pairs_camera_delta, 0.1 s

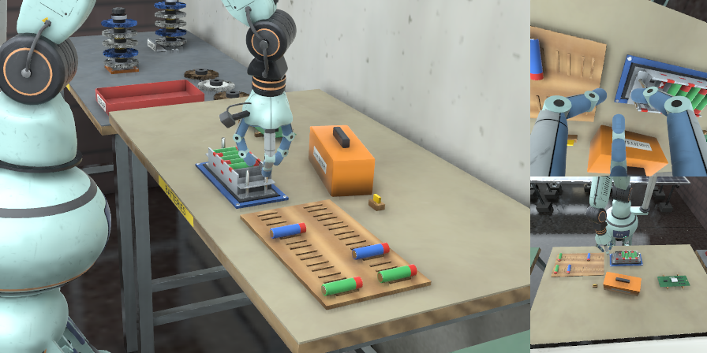R -1 -27 1428, -5 85 52, -13 -52 84, 37, tips 0 -26 146, 23 14 146, -23 13 146. Base. Camera 629, 2 -92 -39

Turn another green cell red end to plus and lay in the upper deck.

position x=+14 y=+16 z=-34 rotation rx=-1.8 ry=+17.3 rz=+7.3 grip=-1 thumb thumb_x=+0 thumb_y=+0 thumb_z=+0 index index_x=+0 index_y=+0 index_z=+0 middle middle_x=+0 middle_y=+0 middle_z=+0
